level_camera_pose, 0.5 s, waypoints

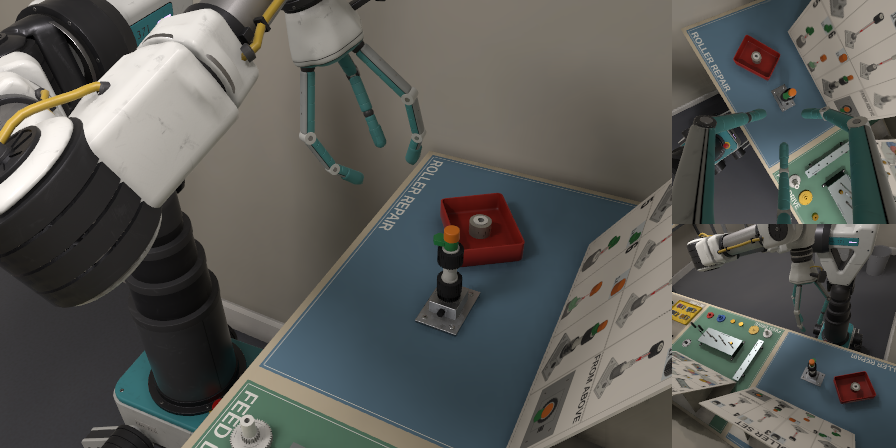R 23 439 673, 34 94 -1, 3 -2 -100, 62, tips 0 -37 200, 32 19 200, -32 19 199. Camera 1476, -4 62 78, 100 7 0
R506610418534594499503498400062t500500500i500500500m500500500

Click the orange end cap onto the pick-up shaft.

done
